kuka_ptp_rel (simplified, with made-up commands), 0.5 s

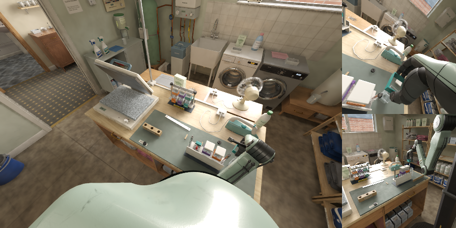R joints 24 10 127 7 -101 -7, 541 -152 281, 0 1 -100, 98 -21 -1, 52, tips 20 18 149, 31 89 150, 8 89 150, -13 52 67. Torso joints 830. Base. Camera 95 39 944, 54 33 -78, 53 -85 0

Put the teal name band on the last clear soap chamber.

PTP_REL {A1 2.93, A2 -3.91, A3 -11.84, A4 -2.54, A5 16.04, A6 2.23}
GRIP(37.5)
